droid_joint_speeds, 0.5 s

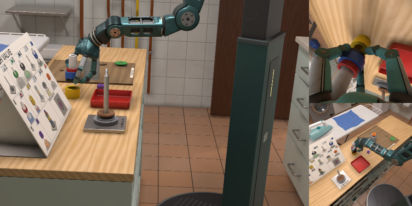R joints -35 10 78 -24 -38 -126, 486 279 69, 19 34 -92, -98 3 -19, 45, tips 0 -35 152, 18 10 149, -31 18 153. Torso joints 786. Base. Camera -610 1795 618, 43 -84 -32, -88 -46 4

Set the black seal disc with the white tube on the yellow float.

[0.00, 0.04, -0.24, -0.13, 0.18, 0.16, 0.78, 0.000, -0.004, 0.001, 0.004, 0.002, 0.002, -0.005, 0.004, 0.002, 0.000, 0.000, 0.000, 0.000]
